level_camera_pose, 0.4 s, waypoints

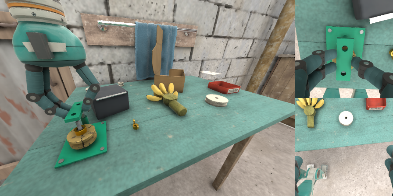R 340 -125 171, -12 91 41, 95 -1 31, 126, tips 0 -75 146, 12 74 147, -12 74 147. L -158 111 185, 0 100 1, 93 0 36, 20, tips 0 19 145, 12 -18 147, -12 -18 146. Base. Head -15 26. Camera 202, 0 43 90, 100 0 0
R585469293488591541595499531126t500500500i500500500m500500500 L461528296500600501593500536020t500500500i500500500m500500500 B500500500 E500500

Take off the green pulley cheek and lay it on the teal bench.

L446527303500600501593500536005t500491497i500506498m500506498 E499500
